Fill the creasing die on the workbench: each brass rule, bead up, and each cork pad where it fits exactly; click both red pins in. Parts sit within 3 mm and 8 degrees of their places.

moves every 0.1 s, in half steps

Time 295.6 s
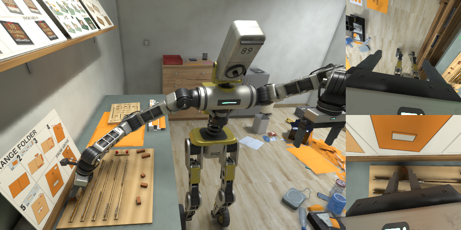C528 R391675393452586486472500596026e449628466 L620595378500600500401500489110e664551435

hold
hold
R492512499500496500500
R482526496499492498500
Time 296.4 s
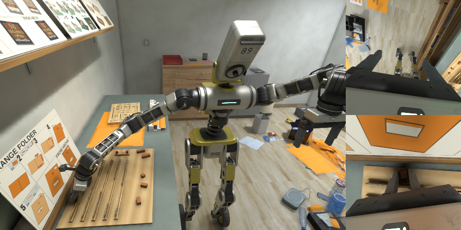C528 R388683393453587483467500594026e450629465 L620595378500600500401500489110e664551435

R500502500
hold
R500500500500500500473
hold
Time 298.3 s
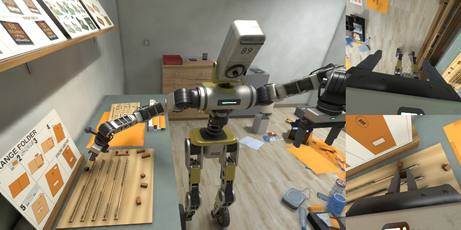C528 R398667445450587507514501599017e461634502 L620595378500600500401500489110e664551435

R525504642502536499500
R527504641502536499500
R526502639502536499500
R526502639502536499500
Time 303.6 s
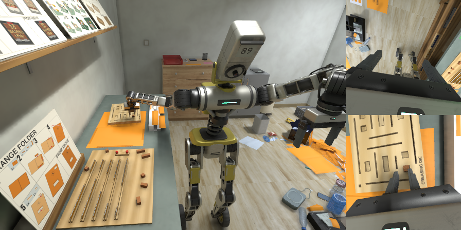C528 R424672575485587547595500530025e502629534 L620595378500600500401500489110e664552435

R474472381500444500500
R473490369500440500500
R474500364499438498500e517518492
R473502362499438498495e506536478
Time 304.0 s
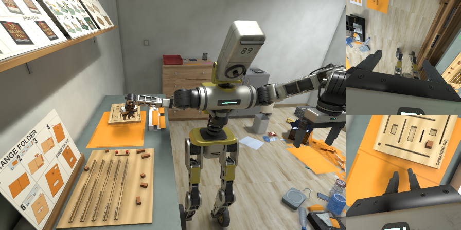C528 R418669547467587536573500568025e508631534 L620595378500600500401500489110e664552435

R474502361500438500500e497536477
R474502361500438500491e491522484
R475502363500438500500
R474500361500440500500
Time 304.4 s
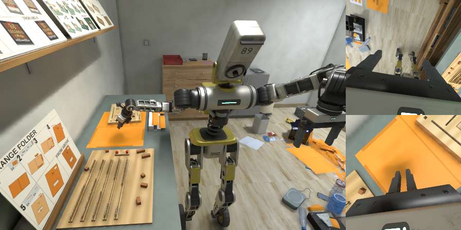C528 R413670518454587518536499593015e506637531 L620595378500600500401500489110e664552435

R477500361500440500500
R479500360497438500500e461524472
R480502362497438500500e455528464
R480500362498440501500e445514471
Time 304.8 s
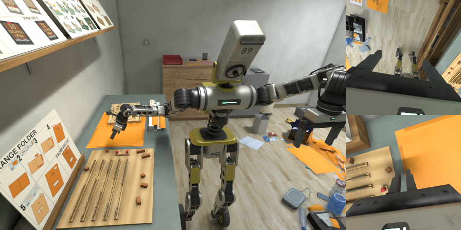C528 R408670488451587496491500600015e497640526 L620595378500600500401500489110e664551435

R480500362500440500500e436500476
R483500362500440500500
R483500362500438500500
R484500364500438500500
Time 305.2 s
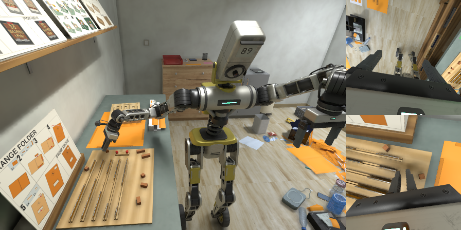C528 R404670458458587475448499585015e482639520 L620595378500600500401500489110e664552435

R484500364497440500500
R485500365497440500500
R485500365498440501500
R487500364500440500500
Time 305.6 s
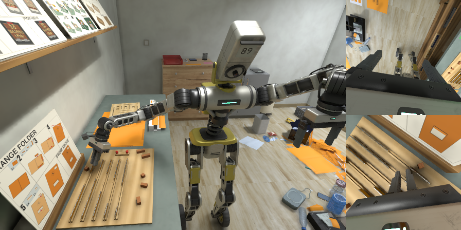C528 R401670429473587459416500555015e465635507 L620595378500600500401500489110e664552435

R488500366500440500500e430476405
R486500367497438500500e432464398
R487504371497440500500
R490510382500446500500
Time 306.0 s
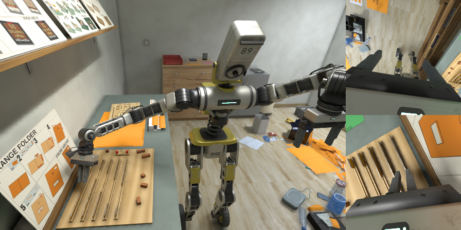C528 R398671401494587451401500513015e450628486 L620595378500600500401500489110e664552435

R493520412500458500500
R493526448498470501500
R496522478498484501500
R498514494
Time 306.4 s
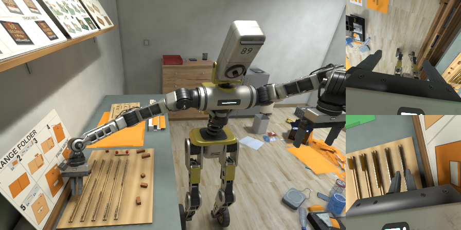C528 R397675391503587450400500493015e446622470 L620595378500600500401500489110e664552435

R500508500
hold
R500502500
hold
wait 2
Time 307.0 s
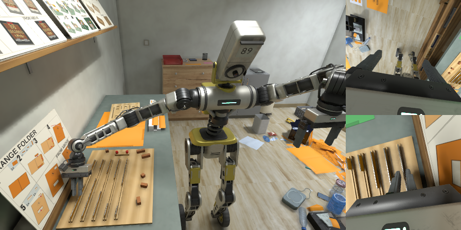C528 R397676391503587450400500494015e446623469 L620595378500600500401500489110e664552435

R503506488
R506514478
R504522482499500498500
R501526494
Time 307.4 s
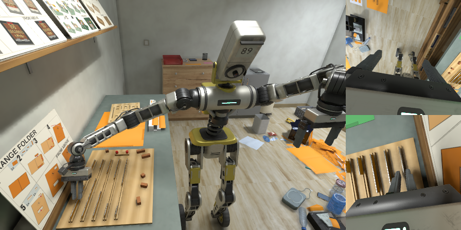C528 R398679388503587450400500494015e447623466 L620595378500600500401500489110e664552435

R500520500
hold
R500502500
R500500500500500500485
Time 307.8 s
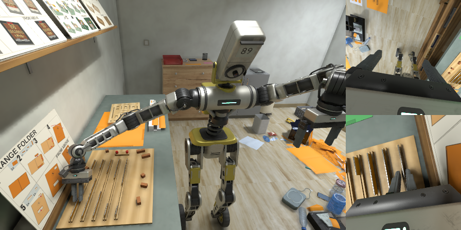C528 R398681388503586450400500494015e447624466 L620595378500600500401500489110e664552435

hold
hold
hold
R500500500
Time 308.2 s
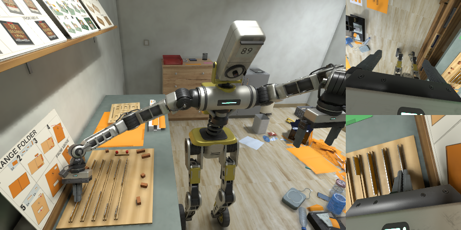C528 R398681388503586450400500494003e447624466 L620595378500600500401500489110e664552435

hold
hold
R500474503
R500448507500502500500
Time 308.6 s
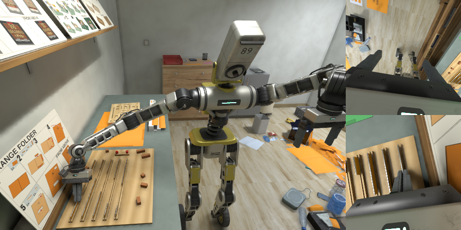C528 R398680388504586450400501494003e447624466 L620595378500600500401500489110e664552435

R503440530500508500500
R504446558502516499500
R504454580502522499500e514518585
R505470605500526500500
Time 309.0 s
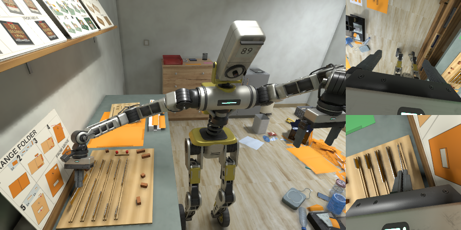C528 R398668399498587450400500504003e447623480 L620595378500600500401500489110e664552435

R506488629500530500500
R507496641500532500500
R508500642500532500500
R507502641502532499500e573534582
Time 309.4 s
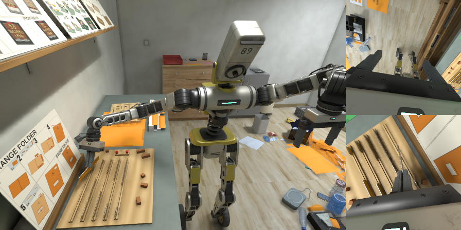C528 R400666427486586452404500527003e459630504 L620595378500600500401500489110e663552435

R509502640500532497500e578540566
R510504641499532498500e579530563
R510504641500532500500e579530550
R510504641502532499500e576526540
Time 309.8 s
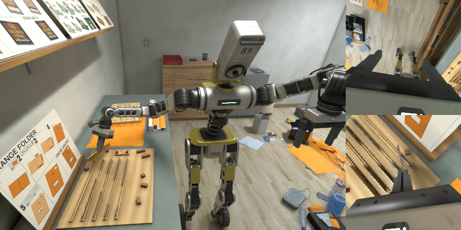C528 R402665458475586456413500549003e475637517 L620595378500600500401500489110e664552435

R510504638500532497500e570514539
R510504641500532500500e566502540
R508502642500532500500e562494538
R508502642500532500500e553502523
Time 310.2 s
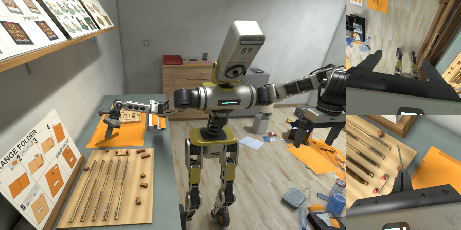C528 R404666488466587463427500568003e490638525 L620595378500600500401500489110e664552435

R510502641500532500500e543510510
R511502640502532499500e537502512
R510502641502532499500e530488520
R508500642500532500500e523480523
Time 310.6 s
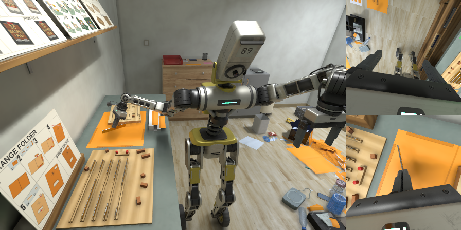C528 R406666518459587472445501583003e498638528 L620595378500600500401500489110e664552435

R510500641500532500500e516478521
R510500641501532502500e509474518
R510502641503532500500e501472517
R509506637502530499500e491470514
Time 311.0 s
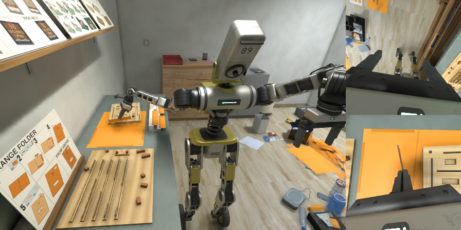C528 R408666549453587483466500594003e500632532 L620595378500600500401500489110e664551435

R508514620500528500500e483474511
R507526588501522502500e485486504
R503532553503516500500e489498499
R499524521
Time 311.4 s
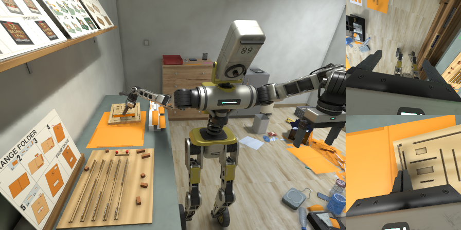C528 R410671568451587490482500598003e497629534 L620595378500600500401500489110e664551435

R498514504
hold
R502504499
hold
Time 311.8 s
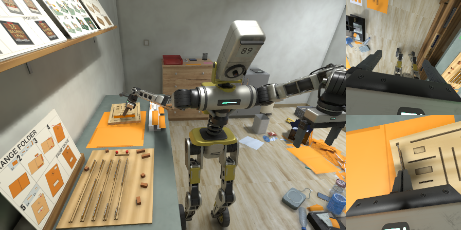C528 R410673569451587491482500598003e496629533 L620595378500600500401500489110e664551435

hold
hold
R504506499500500497500
R509514498501500494500
R506516498501500494500
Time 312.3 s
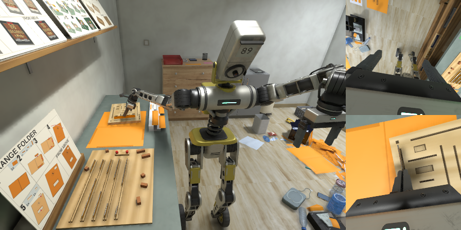C528 R411674569453588492482500598003e496629533 L620595378500600500401500489110e664551435

R502516499499500496500
R500512500
R498506501
R500504503
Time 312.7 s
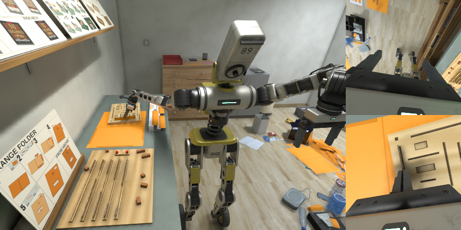C528 R411677569454588491482501598003e496629533 L620595378500600500401500489110e664551435

R499504506
R498504507
R498502507
R494500502
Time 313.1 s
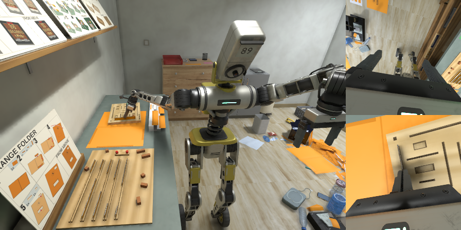C528 R410678570455589491482501598003e494629533 L620595378500600500401500489110e664551435

R494500499
R495502496
R495504494500500503500
R496508495501500504500
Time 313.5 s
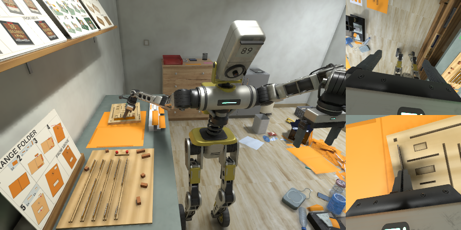C528 R409678569454588491482500598003e494629533 L620595378500600500401500489110e664551435

R500510497499500506500
R500512497498500504500
R502514499498500504500
hold
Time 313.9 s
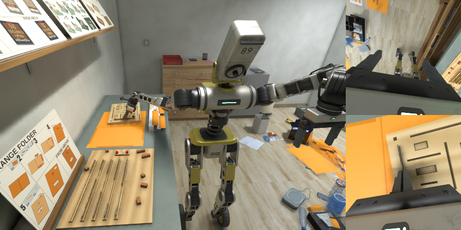C528 R410681569451587491482500598003e495631532 L620595378500600500401500489110e664551435

hold
hold
R502502499500500500512
hold
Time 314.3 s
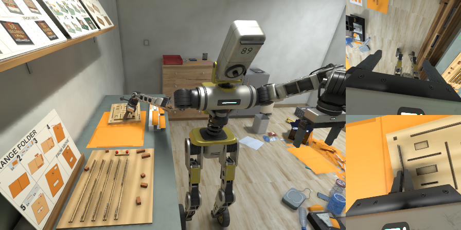C528 R410681569451587491482500598015e495631532 L620595378500600500401500489110e664551435

hold
hold
R500486500
R499464496
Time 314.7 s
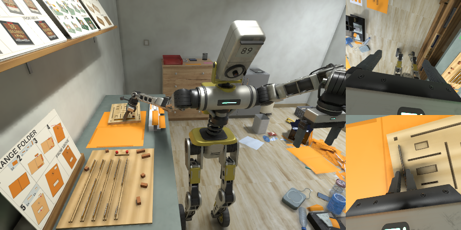C528 R410679569451587491482500598015e496631532 L620595378500600500401500489110e664551435

R502448470499494498500e518498507
R508448428499482498500e530510502
R513462392500474497500e536522495
R515482372502472496500e534528489
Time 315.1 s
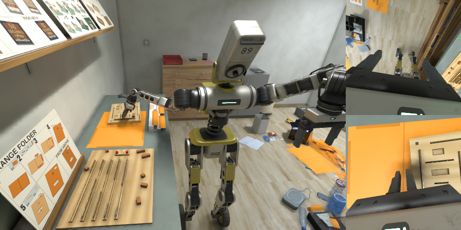C528 R412669552454587485469500595015e502633533 L620595378500600500401500489110e664551435

R515496365500470497500e527530487
R515500362499470496500e519528485
R515500362499470496500e509524483
R515500362500470497500e502522483
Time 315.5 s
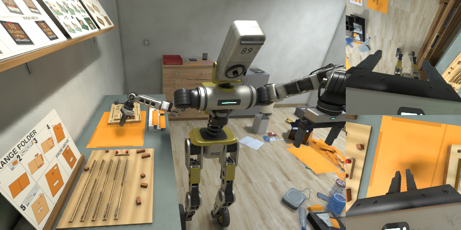C528 R415669523460589477450500586015e506638529 L620595378500600500401500489110e664551435

R517502364500470497500e494522482
R518502363502468496500e485520481
R515500362502468496500e475516481
R515502362500470497500e469516479
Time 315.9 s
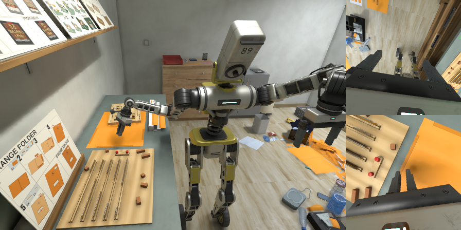C528 R418669494468590470432500573015e503642526 L620595378500600500401500489110e664551435

R515502365500470497500e461516475
R516500367500470497500e452514471
R516498367503470498500e444512467
R518500365503470498500e440512461
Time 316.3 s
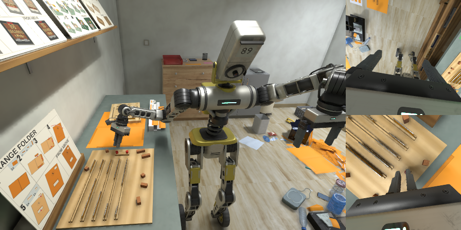C528 R422669465477591466417500556015e494646520 L620595378500600500401500489110e664552435

R518500365502470499500e435508454
R516500367502472499500e431506447
R516498367502472499500e428502439
R517498368503470498500e428496432
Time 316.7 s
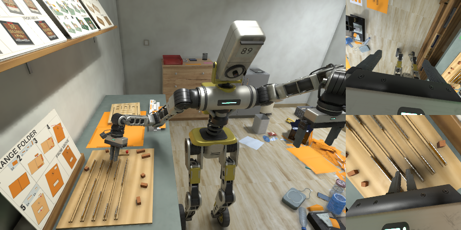C528 R425669436485592464407500537015e479647508 L620595378500600500401500489110e664552435

R517500368503470498500e429492424
R516500369502470499500
R516500369503472500500
R516498367503472500500
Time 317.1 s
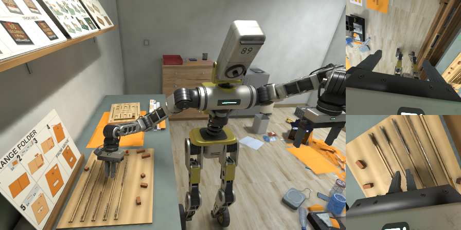C528 R429669408494593464401500516015e464644491 L620595378500600500401500489110e664551435

R516500369502470499500
R517506374502472499500e459470400
R513516395500476500500
R508524428500482500500
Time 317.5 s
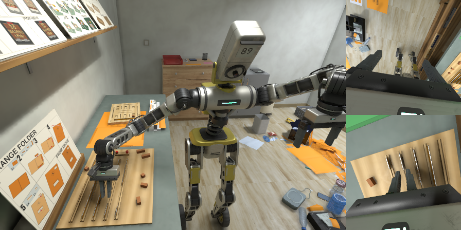C528 R431672384501594466400500497015e454637471 L620595378500600500401500489110e664552435

R504526462500488500500
R503518485
R502510496
R500506500
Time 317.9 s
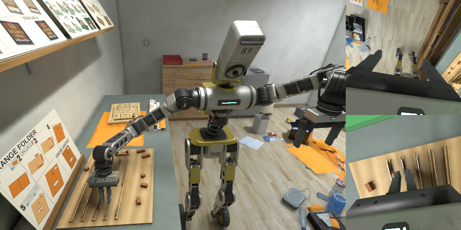C528 R432675381502594466400500493015e454636467 L620595378500600500401500489110e664552435

hold
hold
hold
R501510489
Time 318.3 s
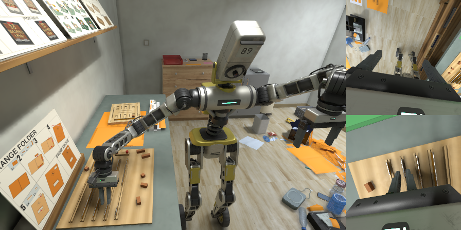C528 R432675380502594466400500494015e454636467 L620595378500600500401500489110e664552435

R501520479
R501528482
R500530493
R499522498
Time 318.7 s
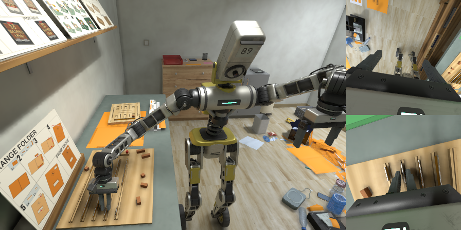C528 R432681378502594466400500494015e455637464 L620595378500600500401500489110e664552435

R500508500
hold
R500500500
hold
R500500500500502500485
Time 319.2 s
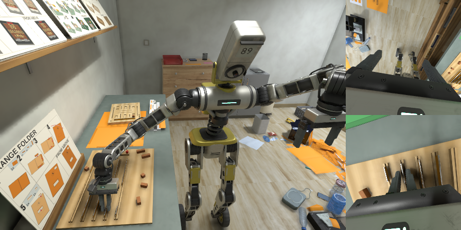C528 R432682377502594466400500494015e455637464 L620595378500600500401500489110e664552435

hold
hold
hold
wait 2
R500474500
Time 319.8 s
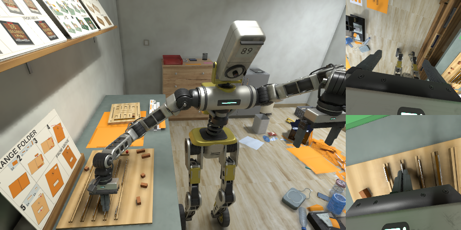C528 R432682377502594466400500495002e455637464 L620595378500600500401500489110e664552435

R500446500
R500426500e488480494
R501430502
R500454500
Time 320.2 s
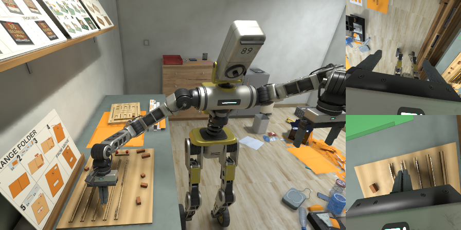C528 R432668378502594466400500494002e452634463 L620595378500600500401500489110e664551435

hold
hold
hold
hold
B494500499
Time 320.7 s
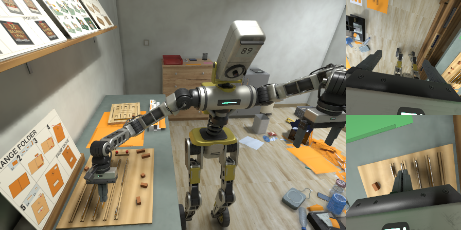C528 R432666378502594466400500494002e452633463 L620595378500600500401500489110e664552435

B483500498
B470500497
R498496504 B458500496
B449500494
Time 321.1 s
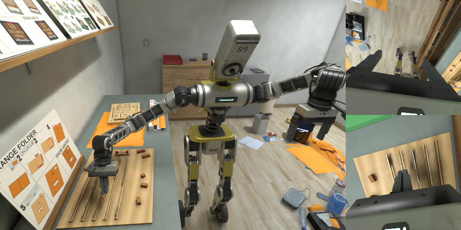C528 R430667390501594466400500495002e450633475 L618595389500600500401500490110e662552445

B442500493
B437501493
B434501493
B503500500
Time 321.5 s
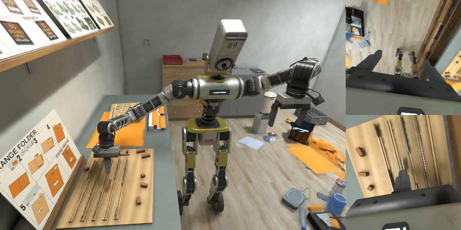C528 R425666419501594466400500497000e448633504 L613595414500600500400500492110e658552469

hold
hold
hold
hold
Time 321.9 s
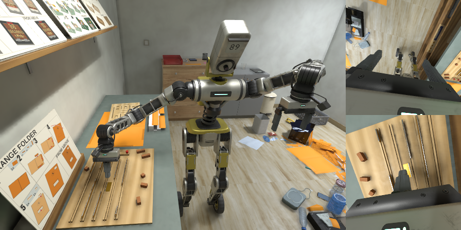C528 R426668410501594467400500497000e448633495 L615597405500600501400500491110e659552462

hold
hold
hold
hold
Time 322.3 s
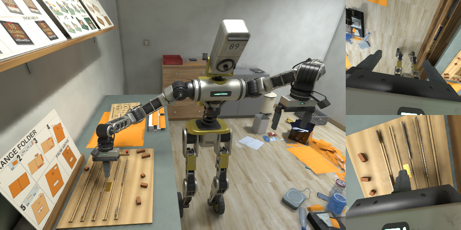C528 R426667409501594466400500497000e448633495 L615595405500600500400500491110e659552461

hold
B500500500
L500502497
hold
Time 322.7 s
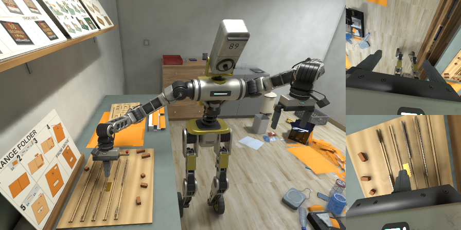C528 R426666410501594466400500497000e448633495 L615595406500600500400500491110e659551461

hold
hold
R497504500503514500517
R497508500507530500534
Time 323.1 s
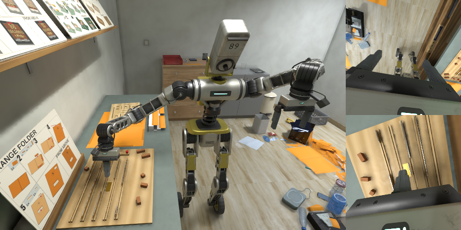C528 R426667410500594466400500501000e448633495 L615595406500600500400500491110e659552462

R496510501510544500500
R494512502512552499524
R494512502512556496500
R495512504511556494517e508506474
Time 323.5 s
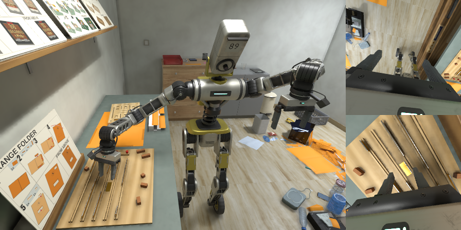C528 R425669410491597476407500536051e449633491 L615595406500600500400500491110e659552461

R497512502511556494500e511510469
R498514504512556493500
R498514501511556491500e505496471
R498514501508556491500e500488477
